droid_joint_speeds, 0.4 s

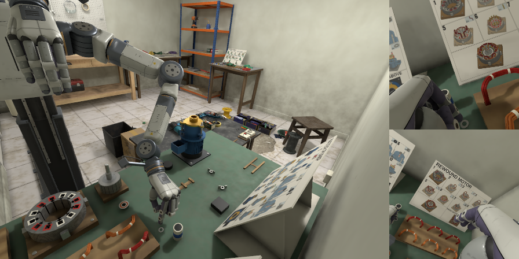R joints 141 -2 -111 103 -80 66 -79, 440 115 429, 0 0 -100, 100 0 0, 96, tips 15 -12 123, 21 106 124, 4 106 125, -13 107 122, -28 104 102. L joints 60 52 -108 92 -22 -38 138, 600 260 32, 38 -28 -88, -92 -24 -32, 0, tips 21 -44 80, 17 -47 124, 6 -44 74, -10 -40 67, -22 -39 60. Torso joints 747. Base. Camera 920 115 537, -69 54 -48, 59 81 6

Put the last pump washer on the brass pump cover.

[0.00, 0.00, 0.00, 0.00, 0.00, 0.00, 0.00, 0.00, 0.000, 0.000, 0.000, 0.000, 0.000, 0.000, 0.000, 0.000, 0.000, 0.000, 0.000, 0.000, 0.000, 0.000, 0.000, -0.05, -0.05, 0.02, -0.08, -0.04, 0.02, 0.04, 1.00, 0.000, 0.000, 0.000, 0.000, 0.000, 0.000, 0.000, 0.000, 0.000, 0.000, 0.000, 0.000, 0.000, 0.000, 0.000, 0.000, 0.000, 0.000, 0.000]
